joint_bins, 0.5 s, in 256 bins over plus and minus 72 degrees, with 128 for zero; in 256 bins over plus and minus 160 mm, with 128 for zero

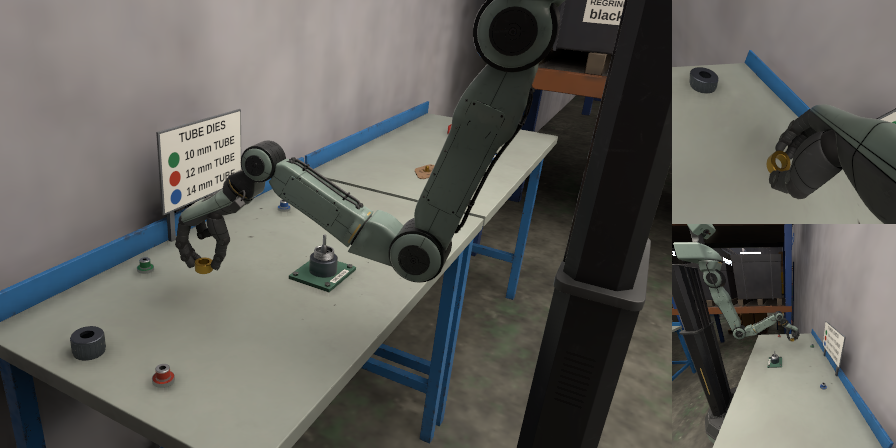R joints -7 9 107 3 -78 -5, 622 94 94, 1 0 -100, 98 21 1, 31, tips 20 30 148, 31 80 150, 8 79 150, -13 51 67. Torso joints 748. Camera -111 955 684, 41 -82 -41, -88 -47 6

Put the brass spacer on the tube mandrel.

151 113 154 136 116 117 35 128 128 128 128 128 128 128 128 128 128 128 128 128
